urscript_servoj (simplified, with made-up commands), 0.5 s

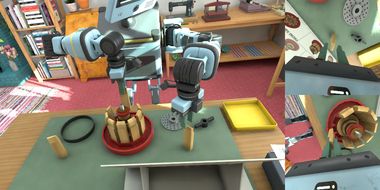R joints 141 11 -93 84 -69 93 -18, 494 -2 199, 0 0 -100, 100 3 0, 10. L joints 129 26 -88 54 -87 100 -105, 655 248 161, 0 1 -100, -72 70 1, 30. Torso joints 377. Base. Camera 1116 170 644, -79 -11 -60, -6 99 -12
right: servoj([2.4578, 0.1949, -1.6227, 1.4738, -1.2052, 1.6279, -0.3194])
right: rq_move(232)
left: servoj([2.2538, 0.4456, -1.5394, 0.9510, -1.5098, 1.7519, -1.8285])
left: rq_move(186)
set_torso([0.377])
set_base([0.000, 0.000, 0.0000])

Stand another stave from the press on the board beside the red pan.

right: servoj([2.4919, 0.4449, -1.6859, 1.6645, -1.1926, 1.6031, -0.1352])
right: rq_move(255)
left: servoj([2.2834, 0.4075, -1.5194, 1.2053, -1.4445, 1.7669, -1.7501])
set_torso([0.379])
